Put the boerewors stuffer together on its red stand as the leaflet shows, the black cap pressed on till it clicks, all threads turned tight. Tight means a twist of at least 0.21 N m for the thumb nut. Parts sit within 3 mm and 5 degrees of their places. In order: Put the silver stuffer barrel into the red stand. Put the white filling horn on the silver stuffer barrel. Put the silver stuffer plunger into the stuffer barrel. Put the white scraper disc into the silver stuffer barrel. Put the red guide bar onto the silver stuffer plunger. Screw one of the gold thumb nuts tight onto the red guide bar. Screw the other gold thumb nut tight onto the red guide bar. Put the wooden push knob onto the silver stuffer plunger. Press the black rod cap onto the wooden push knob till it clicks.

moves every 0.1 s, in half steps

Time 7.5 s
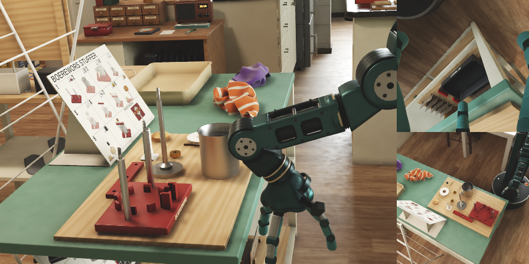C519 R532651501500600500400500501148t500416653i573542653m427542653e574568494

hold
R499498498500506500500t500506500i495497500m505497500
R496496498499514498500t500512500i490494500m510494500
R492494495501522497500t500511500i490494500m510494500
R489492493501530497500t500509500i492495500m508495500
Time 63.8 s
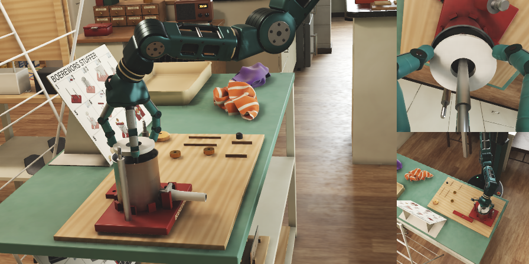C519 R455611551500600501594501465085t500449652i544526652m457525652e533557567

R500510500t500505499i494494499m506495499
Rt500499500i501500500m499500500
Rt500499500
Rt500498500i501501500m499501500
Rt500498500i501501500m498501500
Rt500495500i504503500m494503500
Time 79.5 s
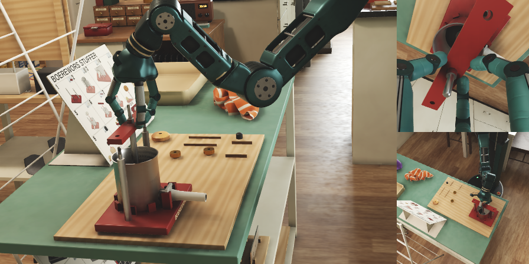C519 R458599554493600499597506476032t500468653i517510650m482510650e525586566

R503508501i498484496m507482493
R502508499i498484496m507482493
R500506500i498484496m507482493
R500506500i498484496m507482493
R501508502i498484496m507482493
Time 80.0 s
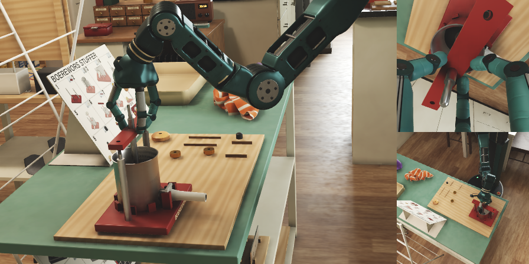C519 R458602553493600499597506476032t500468653i517510650m482510650e527588566

R503508501i498484496m507482493
R503508501i498484496m507482493
R500506500i498484496m507482493
R499506498i498484496m507482493
R501504497i498484496m507482493
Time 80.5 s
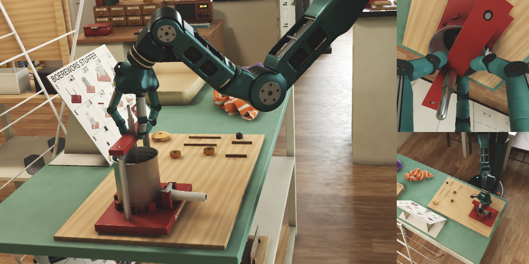C519 R458605553493600499597506476032t500468653i517510650m482510650e528589567

R504502500i498484496m507482493
R504500502i498484496m507482493
R502498503i498484495m507482492
R500498504i498484495m507482492
R498500501i498484496m507482493
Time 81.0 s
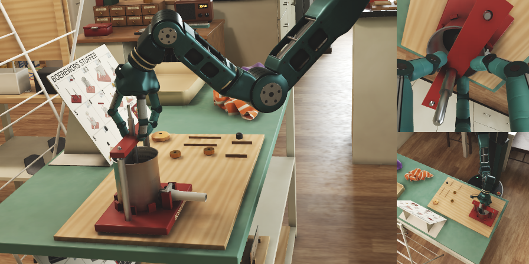C519 R458606554493600499597506477032t500468653i517510649m482510650e528590567

R497500499i498484496m507482493
R499498498i498484496m507482493
R503498498i498484496m507482493
Ri498484496m507482493
R504500502i498484496m507482493
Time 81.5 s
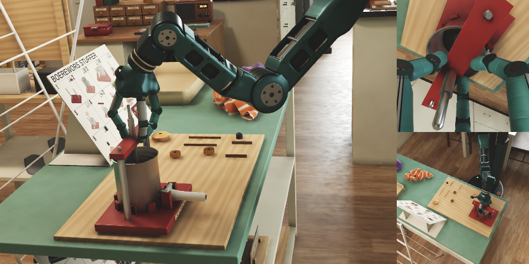C519 R458606553493600499597506476032t500468653i517510650m482510650e529590567

R504502502i498484496m507482493
R501506502i498484496m507482493
R500506500i498484496m507482493
R500502500i498484496m507482493
Ri497484496m507482493
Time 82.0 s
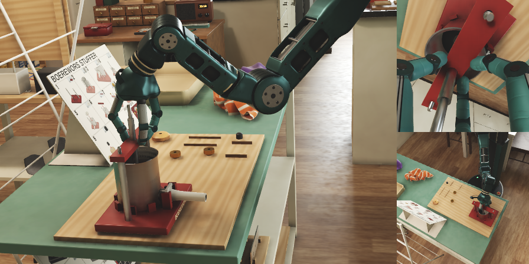C519 R458608554493600499597506476032t500468653i517510650m482510650e529591567

Ri497484496m507482493
Ri497484496m507482493
R500502500499502498500t500523491i497490497m506488495
Rt500507498i499497499m502496499
Rt500499500i501500500m499500500
Rt500499500i502501500m499501500
Rt500499500i502501500m498501500
Rt500499499i503502500m497501500
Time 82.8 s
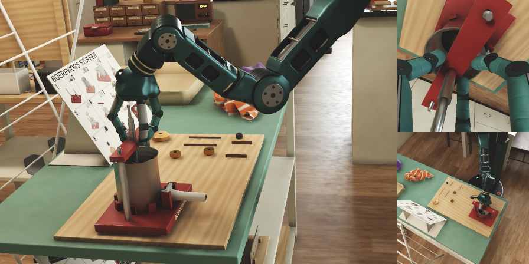C519 R458608553494600499597506476037t500464653i519511650m480511650e529591567

Rt500495499i509505501m491505501
R498500501t500493499i514508502m486508502
R497498502t500496500i511506502
R494498501t500501500m494504501
R494500501t500503500i502501501
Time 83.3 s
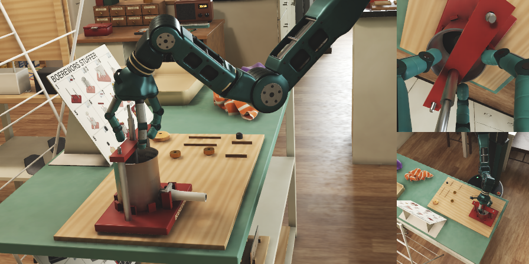C519 R457608554494600499597505476060t500460653i532518652m467519652e529590567

R494500501t500503500
R497496502
R498486501
R499472503
R503452505
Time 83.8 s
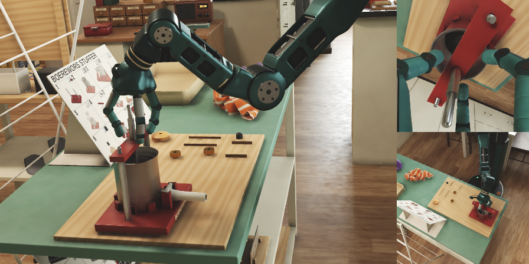C519 R457604554494600499597506476059t500462653i532519652m467519652e527588567

R505440513t500504500i497498500m502499500
R514444531500504500500t500505500i496498500m504498500
R523460551501510497500t500505500i496498500
R532492569501512497500t500505500i496498500m504498500
R536522581501514497500i496498500m504498500
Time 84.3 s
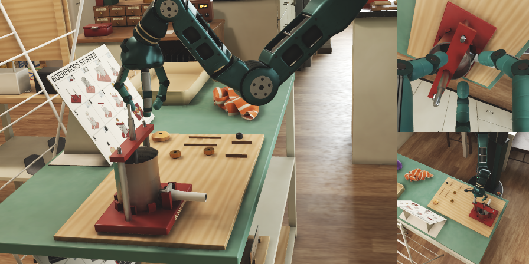C519 R463595567495600499595505469047t500469653i528516652m472516652e524587571

R538542584501514497500t500501500i499500500m501499500
R538548584501514497500t500507498i492495497m508496498
R540550583501514497500t500501500i499499500m502499500
R540550583501514497500t500505498i493496498m506496498
R539550582501514497500t500497501i503501501m498501501
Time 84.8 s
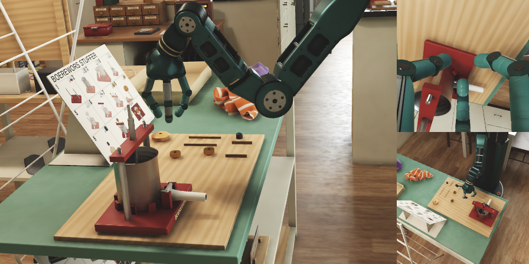C519 R474608590496600500590503456035t500474651i522513651m477513651e535599584

R539550582501514497500
R540548583501514497500
R542548582499514498500i502501501
R543548581499514498500
R542548582501514497500
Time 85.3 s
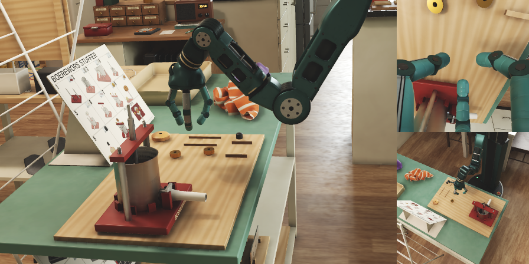C519 R485622613498600499583501444042t500471652i526515652m475515652e548607594

R542548582501514497500
R541550578501514497500
R535550567502512499500
R526546552502510499500
R516538530
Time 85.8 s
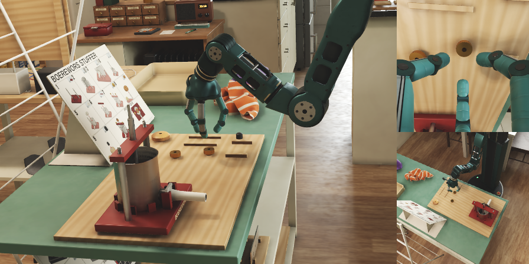C519 R494635631500600500576500435042t500471652i526515652m475515652e559612599

R506528510
R500514500
hold
R502500499
hold
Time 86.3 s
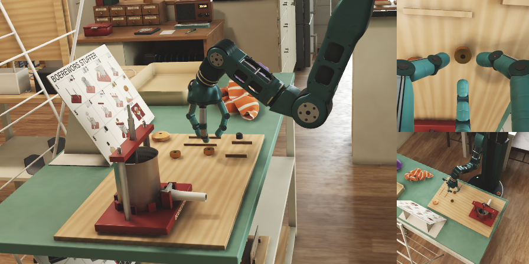C519 R495638631500600500576500436042t500471652i526515652m475515652e561613598

R500502500
R498508501
R500518500
R500530500
R500536500
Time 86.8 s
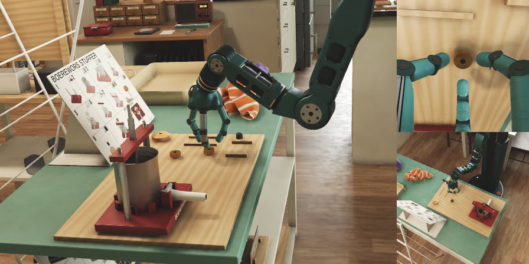C519 R495642631500600500576500436042t500471652i526515652m475515652e563613598

R500532500
R500528500t500503500i497498500m502499500
R500522500t500505500i492496500m507496500
R500516500t500505500i496497500m508495500
Rt500505500i495497500m504498500
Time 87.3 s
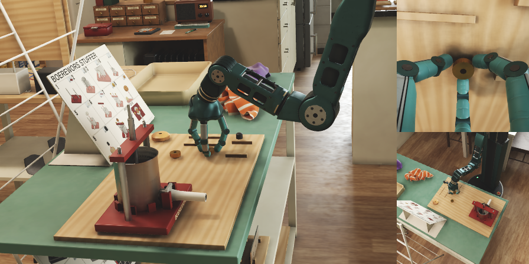C519 R495649631500600500576500436030t500476652i520512653m481511652e565614597

Rt500505500i496498500m499500500
Rt500503499i495497498m504497498
Rt500512494i483490491m518490491
Rt500516491i478488486m523487487
Rt500514493i483490490m518490490
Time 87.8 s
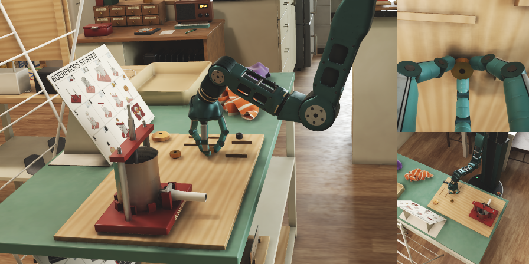C519 R495649631500600500576500436023t500479651i516509651m483510651e565614597

Rt500517491i479488487m521488487
Rt500519490i477487485m523486485
R500498500t500520490i477486485m524486485
R499486498i476486484m524486484
R496470493i476485484m524485484
R486452476500498500500
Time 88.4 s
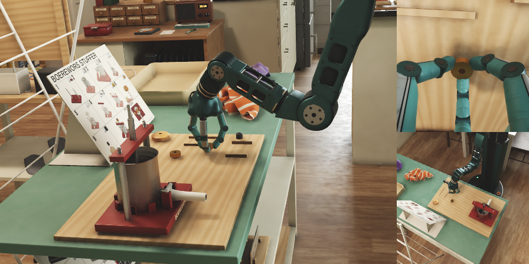C519 R494646631500600500576500436022t500480651i516509651m484509651e564614597

R474438460500496500500i477485484
R465432444500494500500t500521489i475484483m525485483
R459430434499494498500t500524486i472483479m529483479
R455430429497492499500t500527484i469481476m531481476
R456432430498492501500t500528483i468480474m533480474
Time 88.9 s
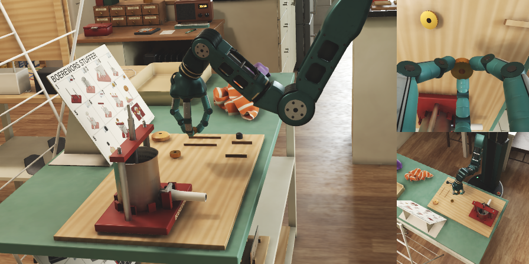C519 R483626613500600500580500441021t500480651i516509651m484509651e551609595

R457434428500494500500i468480474m533480474
R458434425499494498500t500523487i474483481m527483481
R456436426499494498500t500520490i478485485m523485485
R456438426500494500500i478485485m523485485
R457440423500494500500i478484485m523485484
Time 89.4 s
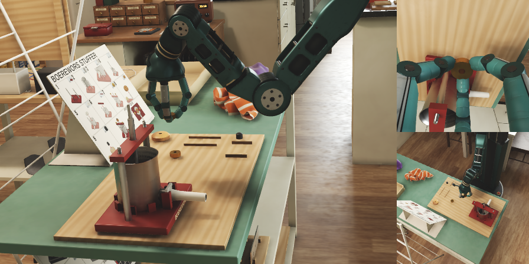C519 R471608593500600500584500445022t500480651i516509651m484509651e534598586

R456440422498494501500i478484485m523485484
R456440422498494501500t500523487i475482482m526483481
R459446427500496500500t500525486i472481479m529481478
R466466439500496500500t500520490i479484486m523485485
R476490456i479484486m522485485
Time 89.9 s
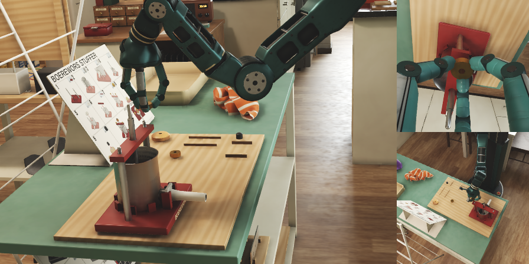C519 R461596574501600500586500449022t500480651i516509651m484509651e522585575

R488510477i480484486m522485485
R496518493499498503500i480484486m522485485
R500514500t500519490i480484486m522485485
R500504500i480484486m522485485
R500500500500500500500i480484486m522484485
Ri480483486m522484485
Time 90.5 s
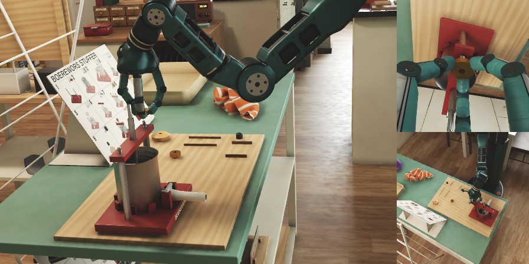C519 R460599572500600500586500450022t500479651i516509651m484509651e523585573

R500500500t500520490i480483486m522484485
R499504498i480483486m522484485
R501508497i480483486m522484485
R501510497i480483486m522484485
R499510498t500522488i477481483m525482482
R500512500t500525485i474479479m528481478
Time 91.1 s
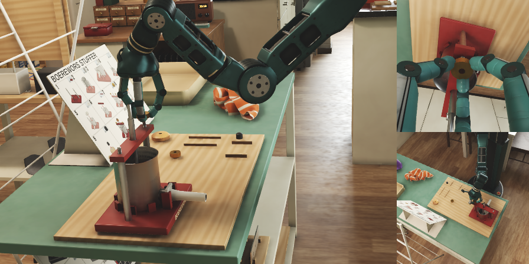C519 R459601571500600500586500450022t500480651i516509651m484509651e523586573

R502512499t500525486i475480480m527481479
R500510500t500520489i481483486m521484485
R500510500i480482486m522484485
R500510500i480482485m522483484
R500506500t500521489i480482485m522483484
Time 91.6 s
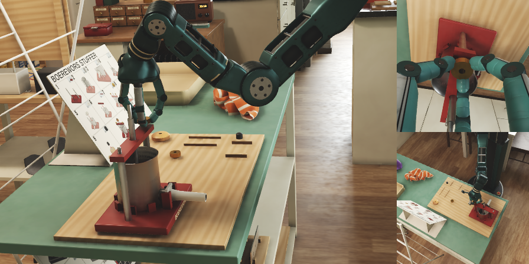C519 R459604571500600500586500450022t500480651i516509651m484509651e525588573

Rt500524486i476480481m526481480
Rt500527484i472478477m530479476
Rt500530481i469476473m532478472
Rt500525486i473481480m527481479
R500502504t500510496i489492494m511492494
R501500509t500499500i501500500m500500501
R500498519t500499500m499500500
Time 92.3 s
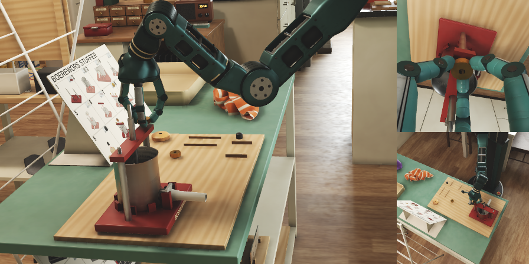C519 R460604572499600500587500450025t500478651i517510651m482510652e525588574

R498496529t500498500i502501500m499500500
R489496532t500498500i502501500m501500499
R477500528t500494500i506503500m501499498
R475502529t500491501i509505501m500500497
R480502537t500492501i509505501m501499497
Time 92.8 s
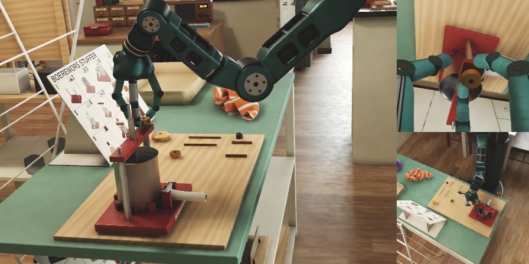C519 R455603577500600499587500450046t500471652i524514652m468518653e523586577

R495500550t500495501
R509498558
R537500543502500499500t500498500m508495497
R559498516i501501500m506497498
R548498479t500499500m502499500
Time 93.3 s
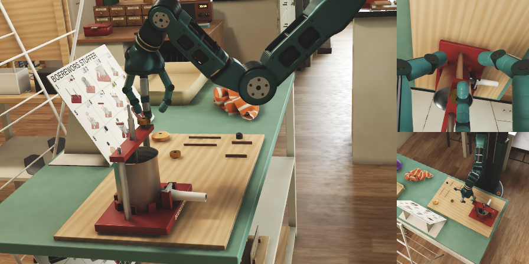C519 R463603586499600500586500449048t500467652i528516652m473516650e525590582

R522500450m499501502
R498502450m498501502
R486502464
R477500477m494503502
R466500485m494504502
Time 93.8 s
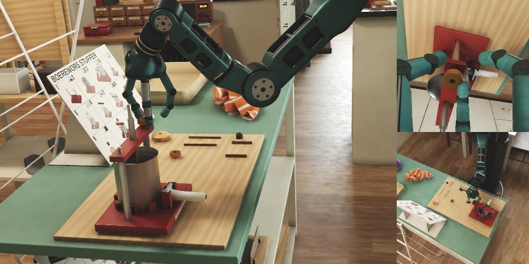C519 R462603576500600500587500450051t500467652i529517652m470517653e526590576

R461502497m497502501
R464500510
R476498521
R485498530m503498499
R498500543
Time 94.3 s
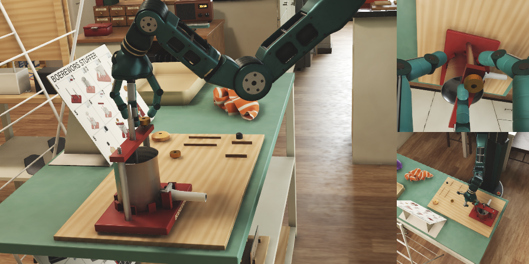C519 R455603580500600500586500450055t500467652i529517652m464521654e522586578

R508500553m507496499
R534502542m511494498
R560500518m510494498
R554500482
R527500451m501500500
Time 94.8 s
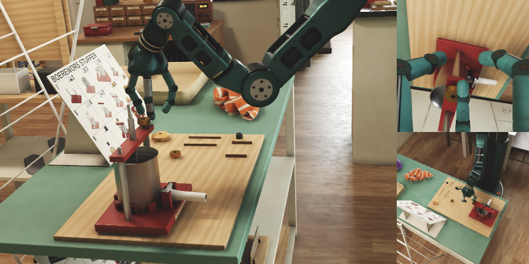C519 R464603584499600500586501449048t500467652i529517652m474515652e526591581

R501502451m498501500
R487502462m496502501
R476502475m493504501
R466500485m492505502
R461500497m495503501
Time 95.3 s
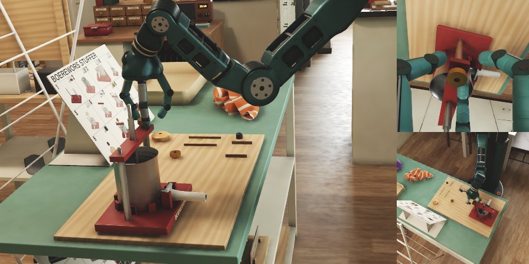C519 R460603576500600500587500450053t500467652i529517652m468519653e525589576

R463500508
R473500521m502499500
R485498530
R498498543m504498500
R510500552m506496499
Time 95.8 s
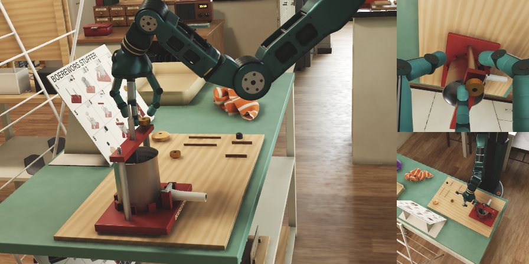C519 R455603583499600500586500449056t500467652i529517652m463521654e522586579

R536502541m510494498
R560502515m510494498
R553500480
R525500452m501500500
R501502451m498501500
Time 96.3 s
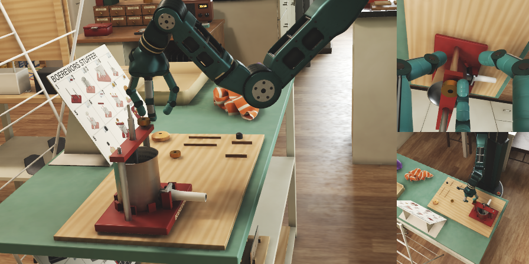C519 R464603581500600500586501449046t500467652i529517652m477513651e527591579

R487502462
R476502475m493504502
R466500483m491505502
R457500495m494504502
R461502509
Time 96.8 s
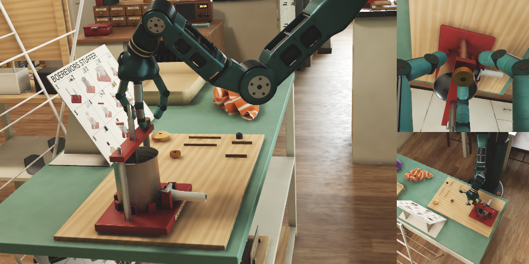C519 R458604576500600500587500450053t500467652i529517652m467519653e524588576

R474500522
R485498530m502499499
R498498540m504498499
R509500550m506496498
R536502541m511494498
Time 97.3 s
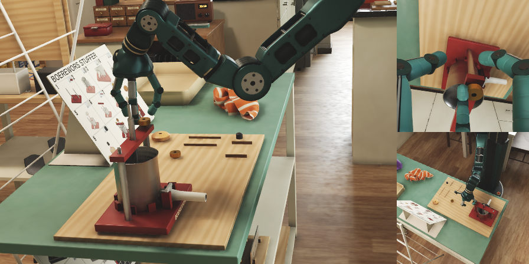C519 R455603585500600500586500449054t500467652i529517652m466520653e522586581

R561500517
R553500480m505497499
R525500452m501500500
R503502450m499501500
R487502462m496502501
